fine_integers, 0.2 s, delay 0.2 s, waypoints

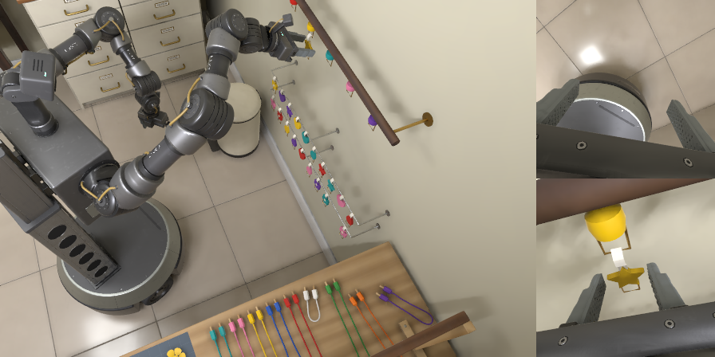R 739 -337 1177, 82 -33 -47, -38 -93 0, 53. L 420 131 577, 0 0 -100, 39 -92 0, 110. Base. Camera -29 -882 2085, 36 30 -88, 70 -71 4
73864,-33717,117721,24892,-4889,14890,5289,42026,13093,57666,-30782,-6254,35,11000,0,0,0

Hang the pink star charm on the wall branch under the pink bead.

72424,-30807,112085,24934,-4841,14907,5689,41955,13075,57724,-30805,-6261,8,11000,25,0,10
